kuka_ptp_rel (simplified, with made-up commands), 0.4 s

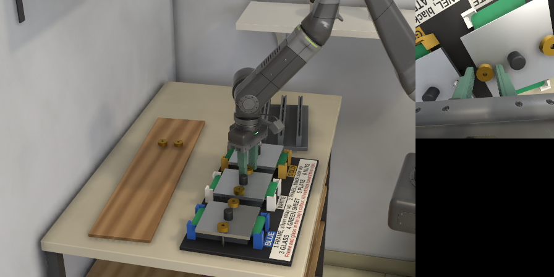R joints -21 45 93 0 42 33, 526 106 66, 0 0 -100, 22 98 0, 34. Torso joints 469. Base. Camera 17 1526 948, 35 -81 -47, -92 -39 -2

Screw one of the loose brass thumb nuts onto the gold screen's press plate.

PTP_REL {A1 1.29, A2 -1.76, A3 -2.55, A4 -0.04, A5 4.18, A6 -13.70}
GRIP(42.0)
